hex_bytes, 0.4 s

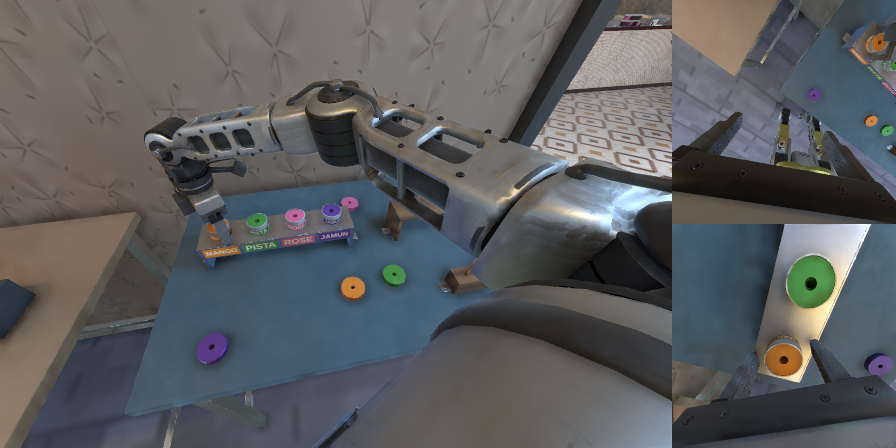R -264 395 369, 0 100 0, 66 0 -75, 70. L -336 142 71, 0 100 0, 82 0 58, 110. Base. Head -35 46. Camera 493, 0 72 70, 100 0 0

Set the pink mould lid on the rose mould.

85B80D6F08008008005C2800800800800800800000800800800800800
